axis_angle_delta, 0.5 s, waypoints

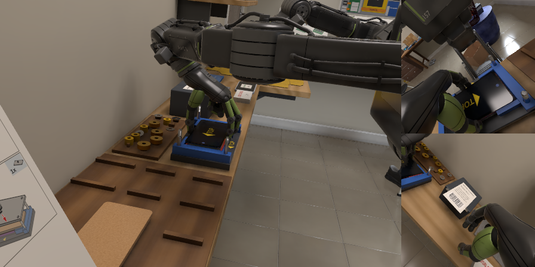R 383 -366 112, -1 0 -100, 97 25 -1, 30, tips 15 24 125, 24 69 126, 6 69 126, -10 40 66, -21 39 59. L 438 -56 40, -5 3 -100, 100 -2 -5, 71, tips 15 -4 124, 24 -90 126, 6 -90 125, -10 -43 55, -22 -42 51. Base. Camera 330 717 327, 15 -92 -35, -98 -20 10

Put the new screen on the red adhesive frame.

right position: 0.0 0.0 0.0; thumb: 0.0 -0.1 0.0; middle: 0.0 0.1 0.0; ring: 0.0 0.0 0.0; little: 0.0 0.0 0.0
left position: 0.0 0.1 -0.5; rotation: 0.84 0.47 -0.28 0.1; gripper: 5.6; thumb: 0.0 -0.9 0.0; index: 0.0 0.5 0.1; middle: 0.0 0.4 0.0; ring: 0.0 0.0 0.0; little: 0.1 0.1 0.1
base: 0.0 0.0 0.0
